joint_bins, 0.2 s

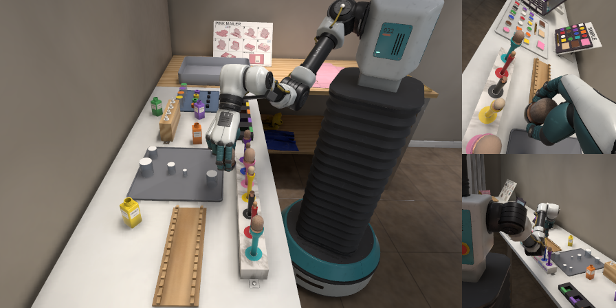R joints 43 12 79 20 -85 -13, 630 -292 168, -1 1 -100, 97 22 -1, 36, tips 15 21 124, 24 71 125, 6 72 125, -10 42 56, -22 41 51. Torso joints 375. Base. Camera 1169 5 620, -72 -39 -57, -49 87 3

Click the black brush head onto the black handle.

135 103 122 91 132 151 55 128 128 128 128 128 128 128 128 128 128 128 128 128 128 128 128 128 128 128
